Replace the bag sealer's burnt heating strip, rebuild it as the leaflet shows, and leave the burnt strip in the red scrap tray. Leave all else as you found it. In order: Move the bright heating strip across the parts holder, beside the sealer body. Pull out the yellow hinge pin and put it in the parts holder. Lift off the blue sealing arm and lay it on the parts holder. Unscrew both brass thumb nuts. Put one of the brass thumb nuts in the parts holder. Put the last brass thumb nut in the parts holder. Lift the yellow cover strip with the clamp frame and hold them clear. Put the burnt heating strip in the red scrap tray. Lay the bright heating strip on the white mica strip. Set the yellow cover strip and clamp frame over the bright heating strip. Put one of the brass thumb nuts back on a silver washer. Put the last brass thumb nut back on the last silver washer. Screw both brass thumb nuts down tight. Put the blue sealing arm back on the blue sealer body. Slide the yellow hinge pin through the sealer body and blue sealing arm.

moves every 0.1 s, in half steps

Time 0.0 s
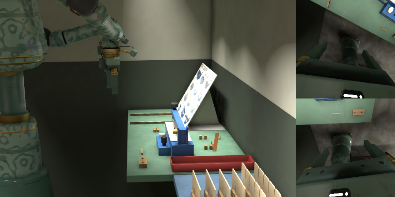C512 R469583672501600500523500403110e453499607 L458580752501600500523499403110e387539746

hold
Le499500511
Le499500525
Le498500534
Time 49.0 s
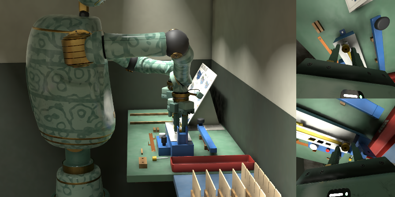C512 R534628681500600500560500420036e525535620 L531629739499600500582500442035e483573793

hold
hold
hold
R499498501500526500500 L497498500500526500500
R499500501500556500500 L499498501500556500500e495510497
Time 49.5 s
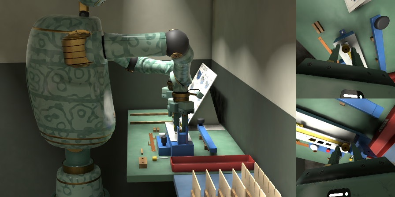C512 R534628681500600500558500418036e525535620 L531628739499600500580500440035e483573793

R499500499500584500500 L500500500500584500500
R500500497500608500500e501518483 L499500499500608500500
R499500499500618500500 L500500500500618500500
R500500500500620500500 L500500500500620500500
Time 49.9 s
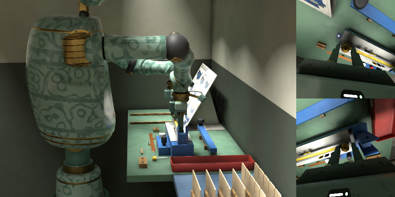C512 R534628681500600500483500401036e525539618 L531628739500600500514500401035e482576793

R499498501500620500500 L500500500500620500500
R500498500499622499500 L500498500500622500500e496514493
R500500500499620499500 L500498500503620500500
R499500499500620500500 L497500500503620500500
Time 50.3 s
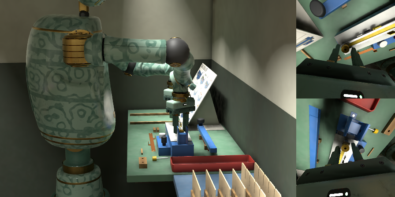C512 R534628681500600500412500453036e525542616 L532628739500600500431500428035e481578791

R499500499500618500500 L499500499500618500500
R499500499500620500500 L500500500500620500500e495514494
R500500500500620500500 L500500500500620500500
R499500501500620500500 L500498500500620500500
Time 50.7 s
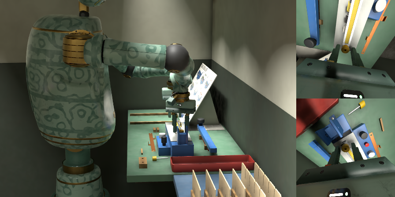C512 R534628681500600501408500539036e525547614 L532628739500600500400500508035e480580791

R500500500499620499500 L500500500501620501500e496512493
R500500500497620500500e495532491 L499500499501620501500
R500500500499620501500 L499500499500620500500
R499500499500622500500 L499498499500622500500
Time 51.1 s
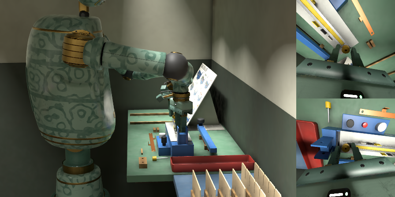C512 R535628681500600500474500596036e524554612 L532629739500600500445500583035e480583789

R499498499499620499500 L499498501500620500500e493514493
R497500500499620499500 L499500501500620500500
R499500501500620500500 L500500500500620500500
R500500500500620500500 L501498499500620500500e495514488
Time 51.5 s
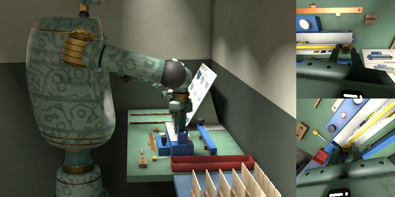C512 R534628681500600501559499580036e522560610 L532628739500600500531500595035e479585788

R501500499499618501500 L499500499500620500500
R500500500499614501500 L497500500500616500500
R499500501499596499500 L499500501500596500500e498514491
R497500500499570499481 L500500500501570501481
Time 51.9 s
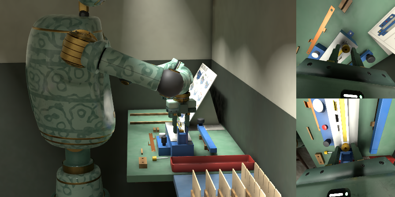C512 R535628681500600500599500512036e520567610 L532628739500600499591500542035e478588786

R499500499500538500500 L500500500500538500500
hold
L499498499
R499498499500498500492
L499498499500500500492
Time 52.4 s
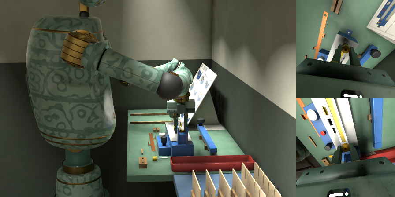C512 R535628681500600501600500495024e519568610 L532629739500600500597500526024e478589785

hold
hold
R499498499500474500500 L499498499500474500500
R499498499500446500500 L499498499500444500500
R499498499500416500500 L499498499500414500500e503490506
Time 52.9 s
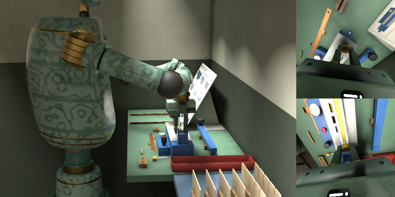C512 R535628681500600500599500515024e520567610 L532629739500600500589500545024e478588786

R499498499500392500500 L499498499501394499500
R499498499500382500500 L499498499501384499500
R497498500500380500500 L499498499500380500500e505488509
R497498500500378500500 L499498499500378500500
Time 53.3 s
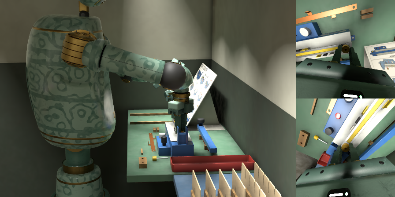C512 R535628681500600500555500583024e522559611 L532629739500600500527500596024e479585788

R497498500500380500500 L497498497501380499500
R497498500500382500500 L497498497500382497500e503488506
R497498497503380500500 L497498497499380499500
R497498497503380500500 L497498497500380500500
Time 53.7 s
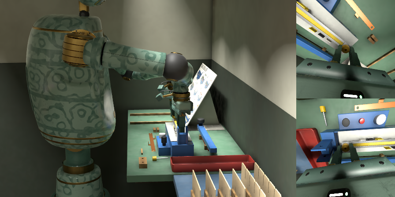C512 R535628681500600500469500595024e524553612 L532629739501600500441500581024e480582789

R497498497500380500500 L497498497500380500500e505490506
R497498497500380500500 L497498497499380499500
R497496497500380500500 L497498497499380499500
R497496497500380500500 L497498497499378499500
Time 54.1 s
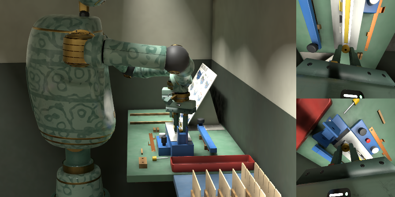C512 R535628681500600501406500534024e525547614 L532629740500600501400500504024e481579791

R497496497500382500500 L497498497499382499500e501492504
R497496497500380500500 L497496497499380499500
R497496497500380500500 L497496497499380499500
R497496497500380500500 L497496497499380499500
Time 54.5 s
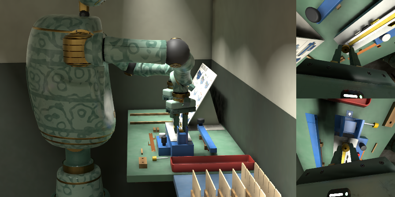C512 R535628681500600501409500458024e525542616 L532629739500600500427500432024e482577792

R497496497500380500500 L497496497500380500500e503494503
R497496497500378500500 L497496497500378500500
R499496499501380499500 L499496499501380499500
R499496499501380499500 L499496499501380499500
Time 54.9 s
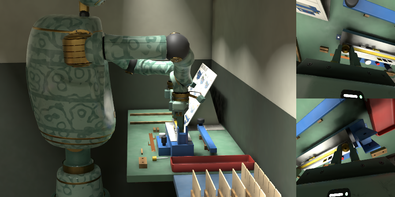C512 R535628681500600500486500401024e525538619 L532629739499600500518500402024e483575793

R499496499500382500500 L499496499501382499500
R499496499500402500500 L499496499499402499500e500496503
R499496499500430500511 L497496500499430499511
R499496499500464500500 L499496499500464500500
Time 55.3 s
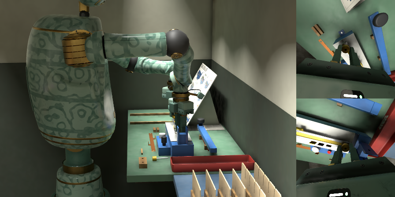C512 R535628681500600500555500417029e525535620 L532628739500600500578500438029e483574793

R499496499500488500500 L499498499500488500500
L499500499
hold
R499500501
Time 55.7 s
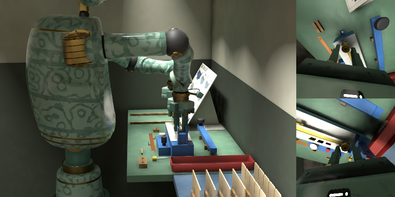C512 R535628681500600500560500420035e525535620 L531628739500600500581500442035e483573793

hold
hold
hold
R499500499500526500500 L499500501500526500500
R499498499500554500500 L499498501500554500500
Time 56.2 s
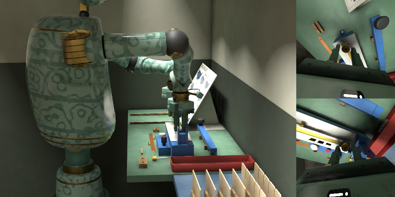C512 R534628681500600500554500416035e525535620 L531628739500600500577500436035e483574793

R500498500500586500500 L499498499500584500500
R500500500500608500500e501518486 L499500499500608500500
R499500499500618500500 L500500500501618501500
R500500500500620500500 L500498500501622501500e496514493
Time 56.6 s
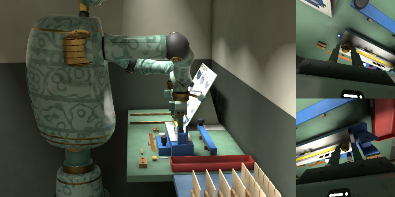C512 R534628681500600500483500402035e525538618 L531628739499600500514500401035e483575793

R500500500500620500500 L500498500500622500500
R499500499500622500500 L499500501500620500500
R500498500499620499500 L500500500500618500500
R500500500499618499500 L499500499500620500500e497514494
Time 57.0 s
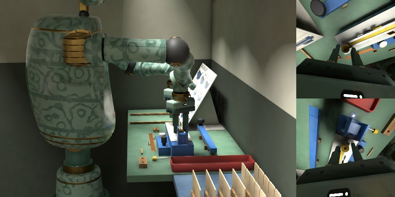C512 R534628681500600500412500452035e525542616 L531628739500600500432500427035e482577792

R500500500500620500500 L500500500500622500500
R497500500500622500500 L500500500500622500500
R500498500500620500500 L499498499503618500500e496512493
R500500500500620500500 L499498499501620499500
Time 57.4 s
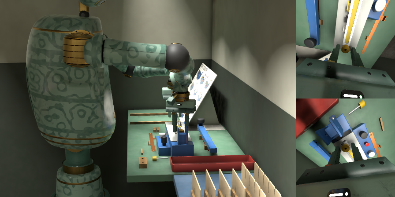C512 R535628681500600500408500540035e525547614 L532628739500600500400500509035e481580791

R499500499500618500500 L500500500500620500500
R497500500497620500500 L500500500501620501500e496514493
R500498500497620500500 L500500500501618501500
R500498500500620500500 L499500499500620500500
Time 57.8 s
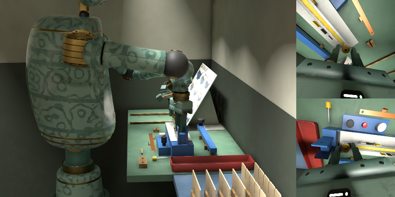C512 R535628681500600500473500596035e524552612 L532628739500600500444500583035e480583789

R499500499500620500500e491538490 L497498500500620500500e493514493
R497500500499620499500 L500498500500620500500
R500500500499618499500 L500500500500620500500
R500500500500620500500 L500500500500620500500e496514490
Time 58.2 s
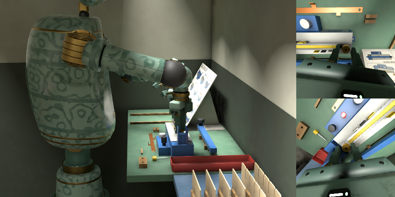C512 R535628681500600500559500581035e522560611 L532628739501600500531500595035e479585788

R500500500500620500500 L499500499501620501500
R500500500500616500500 L499500499501616501500e495516488
R500500500499596501500 L500498500500598500500
R497500500499568501481 L499500501500570500481
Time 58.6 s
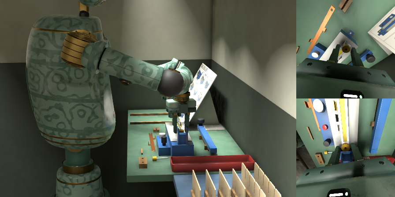C512 R535628681500600501599500512035e520566610 L532628739500600500591500542035e478588785

R497500500499538499500 L499500501500538500500
hold
R499500501500502500500
L499500499500500500492
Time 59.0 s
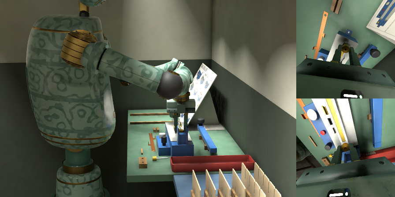C512 R535628681500600500600500494024e519568610 L532628739500600500597500526023e477589785

hold
hold
R499498501500472500500 L499500499500474500500
R499498501500444500500 L497500500500444500500
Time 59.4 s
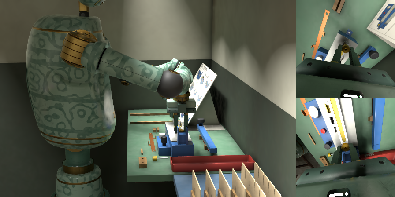C512 R535628681500600500600500502024e520567610 L532628739500600500595500532023e478588785

R499498501500414500500 L497498500500412500500e503492506
R497498500501392499500 L497498500500392500500
R497498500501382499500 L497498500499382499500
R497498500500380500500 L496498498499378499500
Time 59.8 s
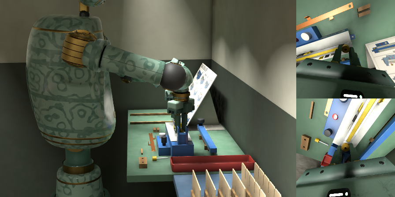C512 R535628681500600500564500577024e522561610 L532628739501600500538500592023e479586787

R497498500500380500500 L496498498500378500500e504488507
R496498498500378500500 L496498498500378500500
R496498498500380500500 L497498497500380500500
R496498498500382500500 L497498497500380500500e505488506
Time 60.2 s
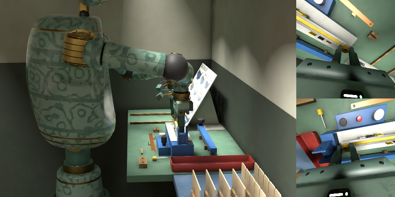C512 R535628681501600500480500598024e524554612 L532628739500600500451500587022e480583789

R496498498501380501500 L499498499499378499504
R496498498501380501500 L499498499499378499500
R495496497500380500500 L497498500500380500500
R496496496500380500500 L497496500500380500500e504492504
